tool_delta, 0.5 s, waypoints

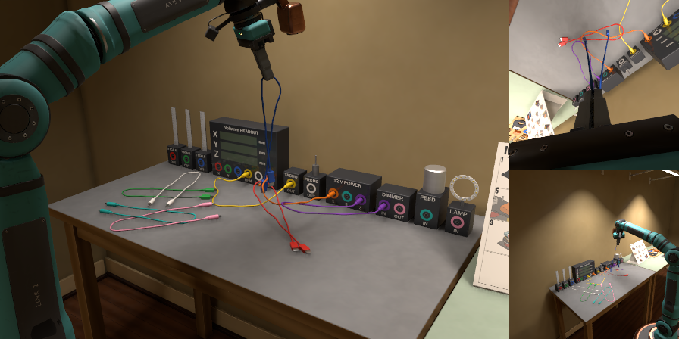R 25 162 1097, 32 94 11, -34 1 94, 3. Camera 561, -1 34 94, 100 3 0

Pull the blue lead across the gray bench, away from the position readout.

R564561476482499453497
